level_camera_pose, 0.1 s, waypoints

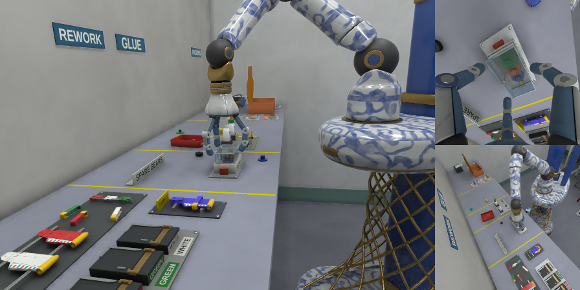R 6 214 826, -1 100 0, 31 0 -95, 87, tips 0 -52 146, 45 26 147, -44 25 147. Base. Camera 282, -1 25 97, 100 4 0
R501554457499600500531500405087t500500500i500500500m500500500 B500500500

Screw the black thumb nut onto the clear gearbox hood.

R496549467499600500548500412088i501500500 B501500500
